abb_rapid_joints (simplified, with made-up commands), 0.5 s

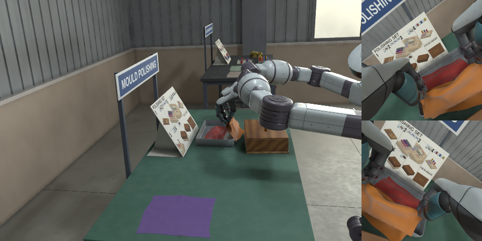R joints 131 69 -85 100 74 -68 34, 803 -432 128, 0 0 -100, 100 0 0, 0, tips 19 50 154, 30 60 154, 5 60 154. L joints 133 3 -87 82 61 -86 78, 807 -245 129, 0 0 -100, -100 1 0, 0, tips 20 -45 151, 31 -55 152, 6 -57 153. Torso joints 293. Base. Camera 627 1549 733, 22 -92 -31, -98 -21 -6
T_ROB_R: MoveAbsJ [131.3,69.3,-85.1,100.1,74.1,-68.4,33.5], v10, fine, tool0;
T_ROB_R: g_MoveTo 0.0;
T_ROB_R: Set_thumb [19.1,50.0,153.7];
T_ROB_R: Set_index [29.7,59.6,153.9];
T_ROB_R: Set_middle [5.0,60.2,154.3];
T_ROB_L: MoveAbsJ [133.0,3.2,-87.2,81.8,60.6,-86.4,78.1], v10, fine, tool0;
T_ROB_L: g_MoveTo 0.0;
T_ROB_L: Set_thumb [19.9,-44.8,151.3];
T_ROB_L: Set_index [30.8,-54.8,152.2];
T_ROB_L: Set_middle [6.0,-56.7,152.9];
Set_torso [293.1];
Set_base [0.0,0.0,0.0];

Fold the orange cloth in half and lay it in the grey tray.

T_ROB_R: MoveAbsJ [130.0,66.0,-84.9,95.0,73.6,-66.9,32.0], v80, fine, tool0;
T_ROB_R: Set_thumb [23.8,76.2,143.5];
T_ROB_R: Set_index [28.6,44.7,147.3];
T_ROB_R: Set_middle [6.3,52.6,150.2];
T_ROB_L: MoveAbsJ [132.6,2.1,-88.1,76.5,60.3,-83.3,75.1], v80, fine, tool0;
T_ROB_L: Set_thumb [23.3,-60.7,146.0];
T_ROB_L: Set_index [28.7,-45.1,147.7];
T_ROB_L: Set_middle [7.0,-52.9,150.5];
Set_torso [290.6];
Set_base [0.1,-0.2,0.0];
